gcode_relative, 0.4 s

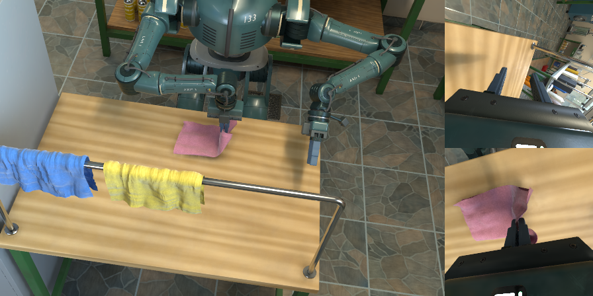R 361 25 881, 0 4 -100, 0 100 4, 3. L 506 305 956, 76 -1 -65, 65 -1 76, 49. Base. Camera 1475 49 2210, -61 -1 -79, -11 99 7

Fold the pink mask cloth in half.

T1 G91 G1 X0.8 Y-26.3 Z3.7 A5.9 B0.4 C0.0 S2.1
